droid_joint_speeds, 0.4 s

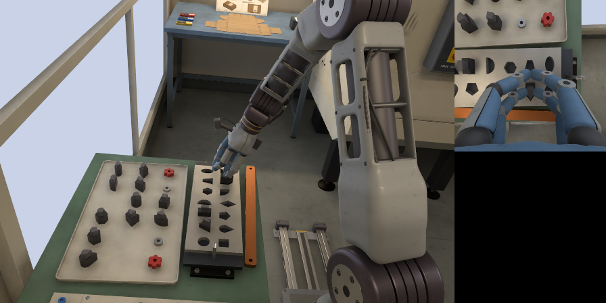R joints 75 30 114 39 36 -16, 521 -482 904, 39 0 -92, -1 -100 0, 0, tips 19 -5 146, 18 8 146, -18 12 146, -18 -12 147. Torso joints 385. Base. Camera 576 342 1518, -7 -83 -56, -100 1 10

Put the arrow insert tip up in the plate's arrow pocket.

[0.00, 0.04, 0.01, 0.04, -0.04, -0.05, 1.00, 0.000, 0.000, 0.000, 0.000, 0.000, 0.000, 0.000, 0.000, 0.000, 0.000, 0.000, 0.000, 0.000, 0.000, 0.000, 0.000]
